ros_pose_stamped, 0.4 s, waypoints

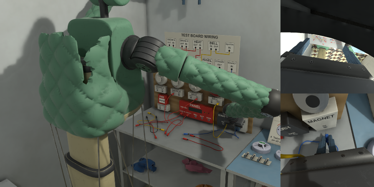R 753 -381 52, 58 1 -81, 0 -100 0, 10. L 884 35 811, 0 0 -100, 0 -100 0, 110. Camera -860 -1031 921, 70 63 -34, 65 -76 -6
right_pose: {position: {x: 0.7527, y: -0.3814, z: 0.0520}, orientation: {x: -0.952, y: -0.001, z: -0.305, w: 0.002}}
right_gripper: {position: 0.0102}
left_pose: {position: {x: 0.8843, y: 0.0348, z: 0.8113}, orientation: {x: -1.000, y: 0.000, z: 0.001, w: 0.001}}
left_gripper: {position: 0.1100}

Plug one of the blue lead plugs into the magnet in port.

right_pose: {position: {x: 0.7593, y: -0.3799, z: 0.0479}, orientation: {x: -0.952, y: -0.003, z: -0.307, w: 0.001}}
right_gripper: {position: 0.0000}
left_pose: {position: {x: 0.8816, y: 0.0347, z: 0.8129}, orientation: {x: -1.000, y: -0.001, z: 0.000, w: 0.001}}
